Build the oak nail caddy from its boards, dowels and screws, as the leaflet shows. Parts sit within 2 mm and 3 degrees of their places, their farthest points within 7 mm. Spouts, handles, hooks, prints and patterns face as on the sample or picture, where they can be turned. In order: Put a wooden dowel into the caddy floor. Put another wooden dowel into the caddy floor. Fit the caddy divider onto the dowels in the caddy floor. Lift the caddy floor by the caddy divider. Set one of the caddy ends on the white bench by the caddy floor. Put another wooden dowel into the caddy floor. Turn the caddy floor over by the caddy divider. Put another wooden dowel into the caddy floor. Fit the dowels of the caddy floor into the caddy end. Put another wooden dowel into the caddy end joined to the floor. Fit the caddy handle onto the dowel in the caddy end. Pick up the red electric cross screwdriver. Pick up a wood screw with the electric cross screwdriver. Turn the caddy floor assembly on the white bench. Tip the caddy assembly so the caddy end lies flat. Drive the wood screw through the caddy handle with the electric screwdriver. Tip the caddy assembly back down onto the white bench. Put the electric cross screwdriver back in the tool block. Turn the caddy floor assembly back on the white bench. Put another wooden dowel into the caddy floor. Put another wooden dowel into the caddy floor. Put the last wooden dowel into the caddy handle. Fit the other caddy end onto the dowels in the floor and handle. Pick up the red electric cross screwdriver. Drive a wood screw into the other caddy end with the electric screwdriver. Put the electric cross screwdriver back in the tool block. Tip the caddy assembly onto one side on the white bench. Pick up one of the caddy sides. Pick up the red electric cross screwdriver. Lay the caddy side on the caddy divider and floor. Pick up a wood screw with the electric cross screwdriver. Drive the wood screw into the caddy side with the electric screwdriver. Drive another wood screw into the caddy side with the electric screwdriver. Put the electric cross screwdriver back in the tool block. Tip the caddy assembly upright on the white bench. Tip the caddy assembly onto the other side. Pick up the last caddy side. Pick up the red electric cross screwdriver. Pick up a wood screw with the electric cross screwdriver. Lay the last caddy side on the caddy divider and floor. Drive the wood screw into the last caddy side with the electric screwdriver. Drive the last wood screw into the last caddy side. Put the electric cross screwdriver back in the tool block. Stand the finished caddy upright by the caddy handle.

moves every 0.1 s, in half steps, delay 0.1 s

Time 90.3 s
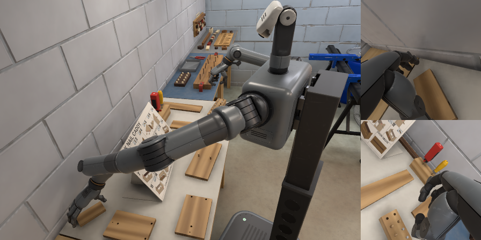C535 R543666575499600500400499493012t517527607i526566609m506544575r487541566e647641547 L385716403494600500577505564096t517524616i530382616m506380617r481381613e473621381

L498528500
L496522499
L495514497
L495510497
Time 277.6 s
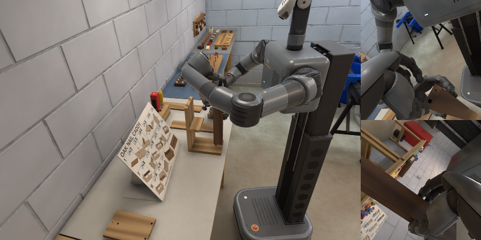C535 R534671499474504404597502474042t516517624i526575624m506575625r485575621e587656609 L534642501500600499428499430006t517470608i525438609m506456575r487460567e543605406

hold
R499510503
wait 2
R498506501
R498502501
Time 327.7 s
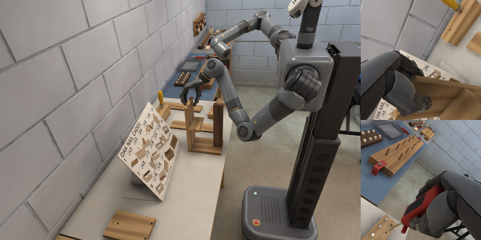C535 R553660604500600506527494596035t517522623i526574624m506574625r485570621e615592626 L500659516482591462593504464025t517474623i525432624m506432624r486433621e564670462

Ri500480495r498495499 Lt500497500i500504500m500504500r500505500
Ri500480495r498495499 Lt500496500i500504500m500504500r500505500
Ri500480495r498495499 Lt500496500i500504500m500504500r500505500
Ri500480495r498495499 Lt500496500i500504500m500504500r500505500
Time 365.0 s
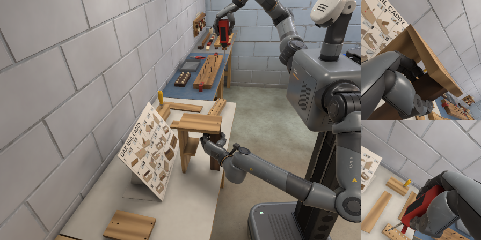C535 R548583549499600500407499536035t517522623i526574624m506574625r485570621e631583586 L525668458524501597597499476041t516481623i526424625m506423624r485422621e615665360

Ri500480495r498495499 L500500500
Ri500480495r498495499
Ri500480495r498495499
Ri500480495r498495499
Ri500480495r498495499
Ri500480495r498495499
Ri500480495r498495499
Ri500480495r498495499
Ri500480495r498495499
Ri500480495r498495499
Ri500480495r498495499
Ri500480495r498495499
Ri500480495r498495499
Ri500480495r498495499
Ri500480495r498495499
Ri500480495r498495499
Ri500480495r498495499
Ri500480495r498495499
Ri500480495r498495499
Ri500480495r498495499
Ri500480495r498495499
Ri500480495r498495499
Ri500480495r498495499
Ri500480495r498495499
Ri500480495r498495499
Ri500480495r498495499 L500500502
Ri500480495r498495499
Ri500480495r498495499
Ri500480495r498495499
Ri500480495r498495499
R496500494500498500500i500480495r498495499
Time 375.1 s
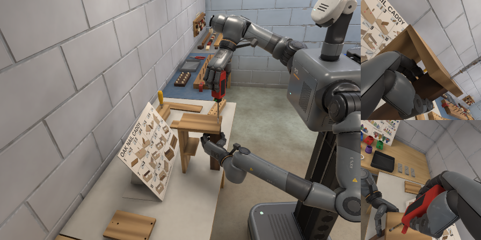C535 R531608458495600495431493428035t517522623i526574624m506574624r485570621e570582562 L525668458524501597597500476041t517481623i526424625m506423624r485423621e614665360

Ri500480495r498495499
Ri500480495r498495499
Ri500480495r498495499
Ri500480495r498495499
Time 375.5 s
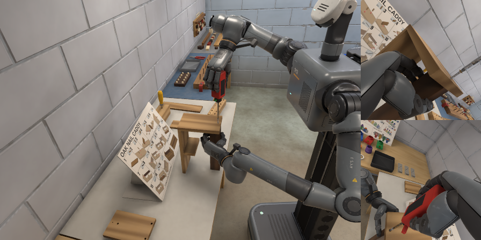C535 R531608458495600495431493428035t517522623i526574624m506574624r485570621e570582562 L525668458524501597597500476041t517481623i526424625m506423624r485423621e614665360

Ri500480495r498495499
Ri500480495r498495499
Ri500480495r498495499
Ri500480495r498495499
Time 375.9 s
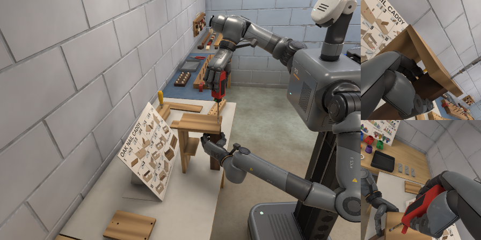C535 R531608458495600495431493428035t517522623i526574624m506574624r485570621e570582562 L525668458524501597597500476041t517481623i526424625m506423624r485423621e614665360

Ri500480495r498495499
Ri500480495r498495499
Ri500480495r498495499
Ri500480495r498495499
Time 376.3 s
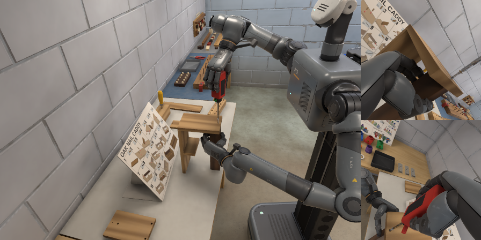C535 R531608458496600495431494428035t517522623i526574624m506574624r485570621e570582562 L525668458525501597597500475041t517481623i526424625m506423624r485423621e614665360

Ri500480495r498495499
Ri500480495r498495499
Ri500480495r498495499
Rt508550475i500480495r498495499
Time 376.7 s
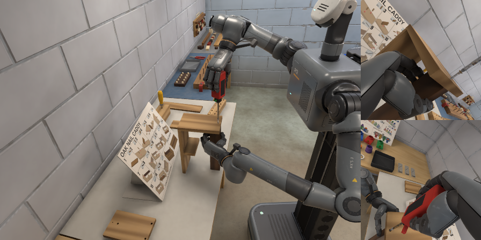C535 R531608458496600495431494428035t517522623i526574624m506574624r485570621e570582562 L525668458525501597597500475041t517481623i526424625m506423624r485423621e614665360

Ri500480495r498495499
Ri500480495r498495499
Ri500480495r498495499
Ri500480495r498495499
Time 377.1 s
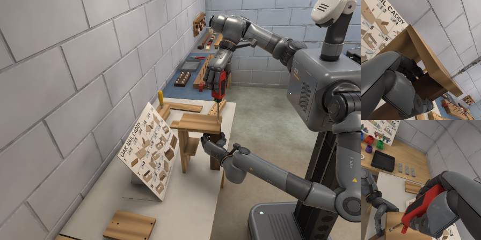C535 R531608458496600495431494428035t517522623i526574624m506574624r485570621e570582562 L525668458525501597597500475041t517481623i526424625m506423624r485423621e614665360

Ri500480495r498495499
Ri500480495r498495499
Ri500480495r498495499
Ri500480495r498495499
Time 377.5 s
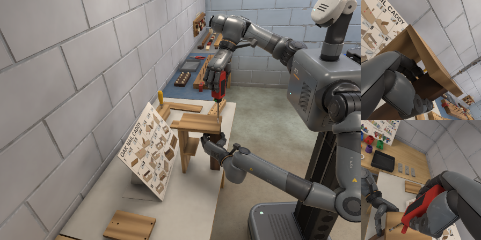C535 R531608458496600495431494428035t517522623i526574624m506574624r485570621e570582562 L525668458525501597597500475041t517481623i526424625m506423624r485423621e614665360

Ri500480495r498495499
Ri500480495r498495499
Ri500480495r498495499
Ri500480495r498495499
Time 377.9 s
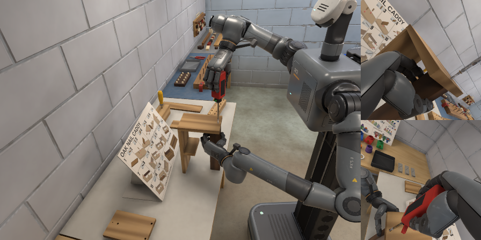C535 R531608458496600495431494428035t517522623i526574624m506574624r485570621e570582562 L525668458525501597597500475041t517481623i526424625m506423624r485423621e614665360

Ri500480495r498495499
Ri500480495r498495499
Ri500480495r498495499
Ri500480495r498495499
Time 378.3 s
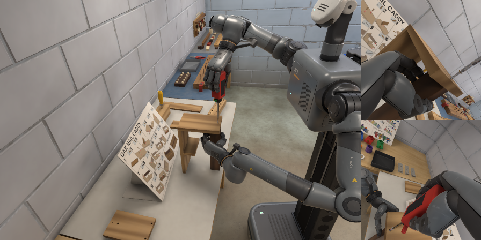C535 R531608458496600495431494428035t517522623i526574624m506574624r485570621e570582562 L525668458525501597597500475041t517481623i526424625m506423624r485423621e614665360

Rt507550475i500480495r498495499
Ri500480495m500475490r498495499
Ri500480495r498495499
Ri500480495r498495499
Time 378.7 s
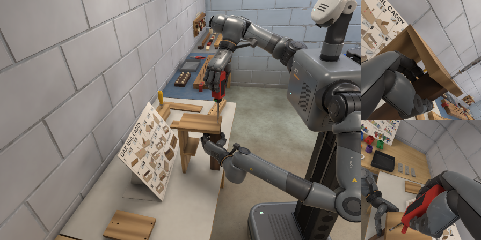C535 R531608458496600495431494428035t517522623i526574624m506574624r485570621e570582562 L525668458525501597597500475041t517481623i526424625m506423624r485423621e614665360

Ri500480495r498495499
Ri500480495r498495499
Ri500480495r498495499
Ri500480495r498495499
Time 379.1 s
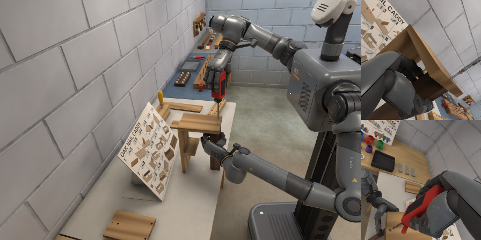C535 R531608458496600495431494428035t517522623i526574624m506574624r485570621e570582562 L525668458525501597597500475041t517481623i526424625m506423624r485423621e614665360

Ri500480495r498495499
Ri500480495r498495499
Ri500480495r498495499
Ri500480495r498495499
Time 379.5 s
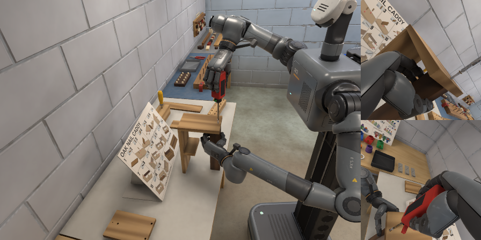C535 R531608458496600495431494428035t517522623i526574624m506574624r485570621e570582562 L525668458525501597597500475041t517481623i526424625m506423624r485423621e614665360

Ri500480495r498495499
Ri500480495r498495499
R500512500i500480495r498495499
R502512500i500480495r498495499
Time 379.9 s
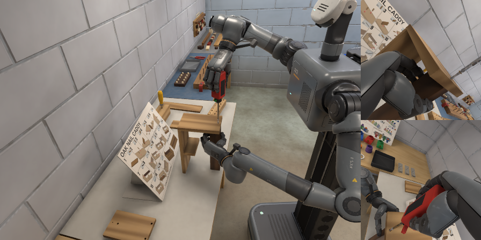C535 R531608458496600495431494428035t517522623i526574624m506574624r485570621e570582562 L525668458525501597597500475041t517481623i526424625m506423624r485423621e614665360

R502514500500500500500i500480495r498495499
Ri500480495r498495499
R500516502500502500500i500480495r498495499 L500500500500498500500
Ri500480495r498495499
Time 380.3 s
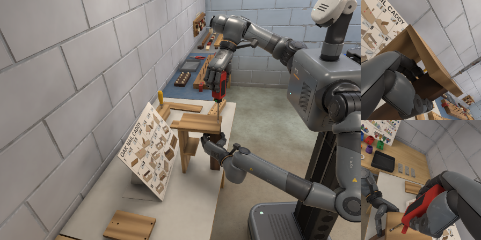C535 R531608458495600495431493428035t517522623i526574624m506574624r485570621e570582562 L525668458524501597597500476041t517481623i526424625m506423624r485423621e615665360

Ri500480495r498495499 L500500500500496498500
R498518500i500480495r498495499
Ri500480495r498495499
R498520500t506550475i500480495r498495499 L500500500500498500500
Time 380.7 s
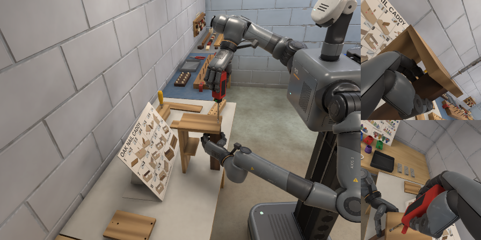C535 R531608458494600495431493428035t517522623i526574624m506574624r485570621e570582562 L525668458523501597597500477041t517481623i526424625m506423625r485423621e615665360

Ri500480495r498495499 L500500500502496500500
Ri500480495r498495499
R498520502t508550475i500480495r498495499 L500500500500496500500
R498522502i500480495r498494499
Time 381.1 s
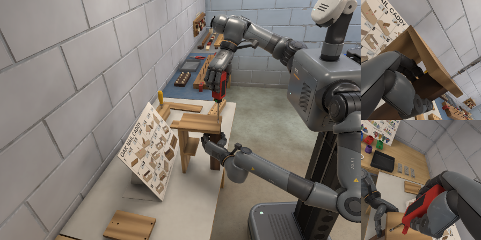C535 R531609458494600495431493428035t515522623i526574624m506574624r485571621e570582562 L525668458522500598598500478041t517481623i526424625m506423625r485423621e616665360

Ri500480495r498494499 L500500500500496498500
Ri498476493m500479494r501493498
R496522500 L498500500500496500500
hold
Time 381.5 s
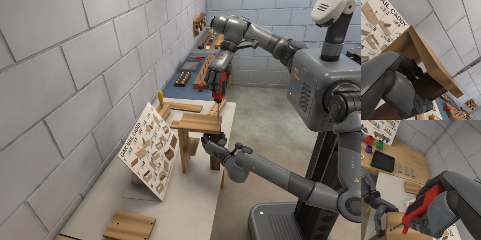C535 R531609458494600495431493428035t515522623i526574624m506574625r485571621e570582562 L525668458520501598598500480041t517481623i526424625m506423625r485422621e616665359

R498522502 L500500500500496500500
R498524502
L500500500500494498500
hold
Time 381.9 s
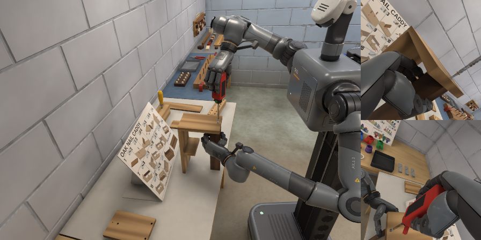C535 R531609458494600495431492428035t514522623i526573624m506575625r485571621e570582563 L526668458519501598598500481041t517481623i526424625m506423625r485422621e616664359

R498524500
L498500500500496500500
R496524502
R496524502 L500500500500496500500
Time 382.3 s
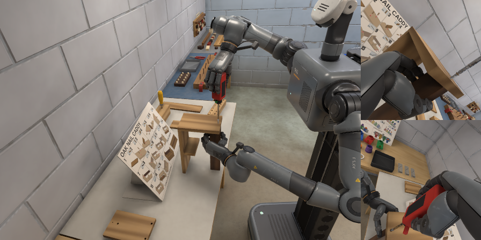C535 R531610458494600495431492428035t514522623i526573624m506575625r485572621e570582562 L526668458518501598598500482041t517481623i526423625m506423625r485422621e617664359

R496524502
R498526502
hold
hold
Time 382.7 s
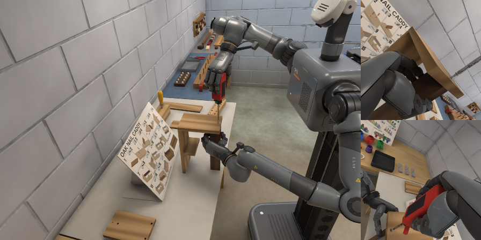C535 R531610458494600495431492428035t513523623i526573624m506575625r485572621e570583563 L526668458517501598598500483041t517480623i526423625m506422625r485422621e617664359

R496526502
hold
hold
hold
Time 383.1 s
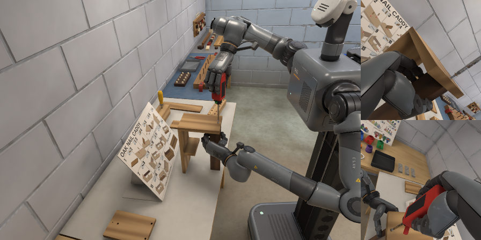C535 R531610458494600495431492428035t513523623i526573624m506575625r485572621e570583563 L526668458517501598598500483041t517480623i526423625m506423625r485422621e617664359

hold
hold
hold
hold
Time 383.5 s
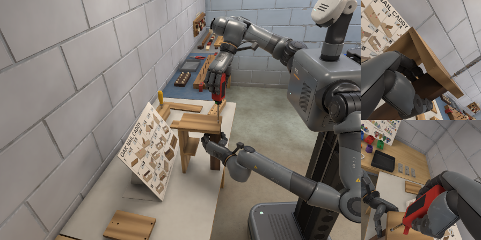C535 R531611458494600495432492428035t513523623i526573624m506575625r485572621e570583563 L526668458517501598598500483041t517480623i526423625m506423625r485422621e617664359

hold
hold
hold
hold
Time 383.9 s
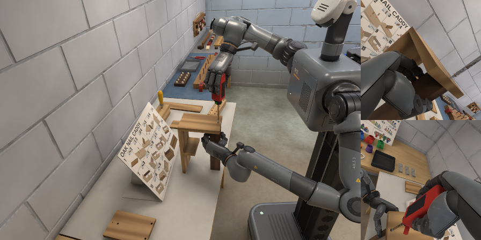C535 R531611458494600495432493427035t513523623i526573624m506575625r485572621e570583563 L526668458517501598598500483041t517480623i526423625m506423625r485422621e617664359

hold
hold
hold
Lt509449476m500518494r500510498
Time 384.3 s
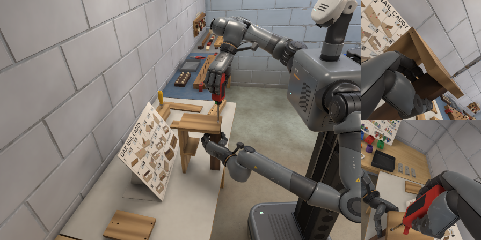C535 R531611458494600495432493427035t513523623i526573624m506575625r485572621e570583563 L526668458517501598598500483041t517480623i526423625m506423625r485422621e617664359

hold
hold
hold
hold
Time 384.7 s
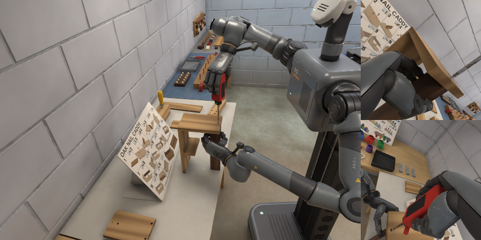C535 R531611458495600495432493427035t513523623i526573624m506575625r485572621e570583563 L526668458518501598598500482041t517481623i526423625m506423625r485422621e617664359

hold
hold
hold
hold
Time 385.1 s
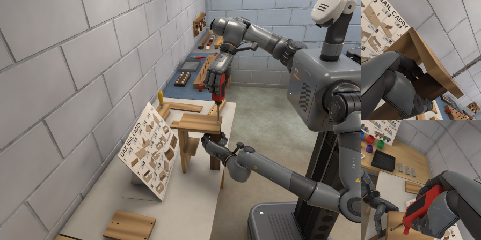C535 R531611458495600495432493427035t513523623i526573624m506575625r485572621e570583563 L526668458518501598598500482041t517481623i526423625m506423625r485422621e617664359

hold
hold
hold
hold
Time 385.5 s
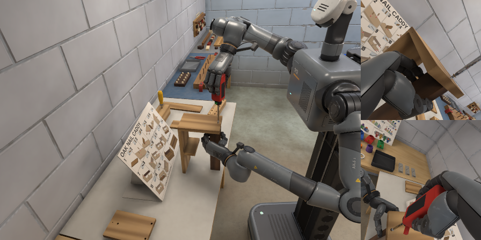C535 R531611458495600495432493427035t512523623i526573624m506575625r485572621e570583563 L526668458518501598598500482041t517481623i526423625m506423625r485422621e617664359

hold
hold
hold
hold
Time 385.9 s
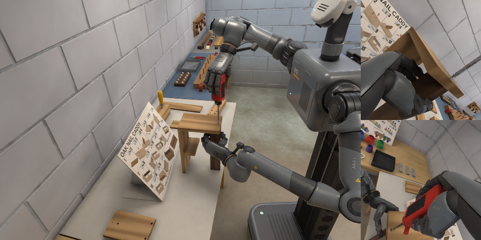C535 R531611458495600495432493427035t512523623i526573624m506575625r485572621e570583563 L526668458518501598598500482041t517481623i526423625m506423625r485422621e617664359

hold
hold
hold
hold
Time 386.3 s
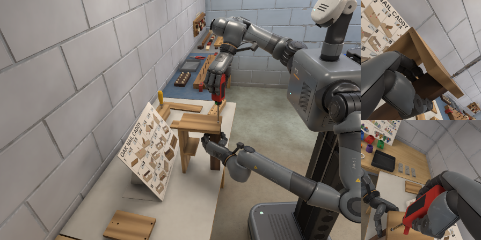C535 R531611458495600495432493427035t512523623i526573624m506575625r485572621e570583563 L526668458517501598598500483041t517481623i526423625m506423625r485422621e617664359

hold
hold
hold
hold
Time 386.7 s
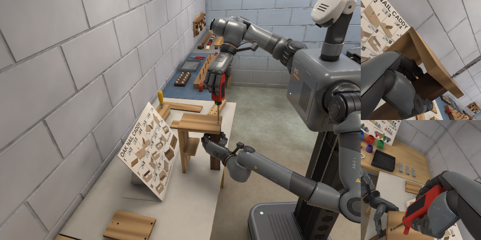C535 R531611458495600495432493427035t512523623i526573624m506575625r485572621e570583563 L526668458517501598598500483041t517481623i526423625m506423625r485422621e617664359

hold
hold
hold
L498500500
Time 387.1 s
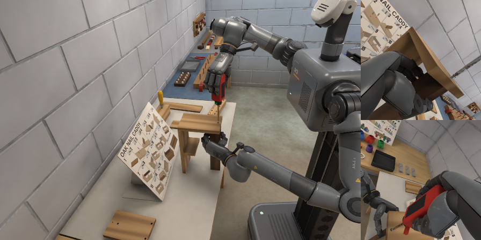C535 R531611458495600495432493427035t512523623i526573624m506575625r485572621e570583563 L526668458517501598598500483041t517481623i526423625m506423625r485422621e617664359

R500518500
R502520500500502500500 L498500500500498498500
R502522502
R500524502
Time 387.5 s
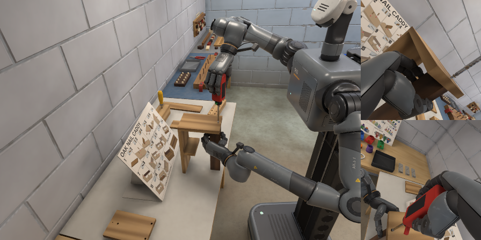C535 R532611458494600495432492427035t512523623i526573624m506575625r485573621e570583563 L526668458518501598598500482041t517481623i526424625m506423625r485422621e617664359

R500526502500504500500t511550475r501492498 L498500500500498500500
R498528502
R498528502500502498500
R496528502r501492498 L498500502500498498500
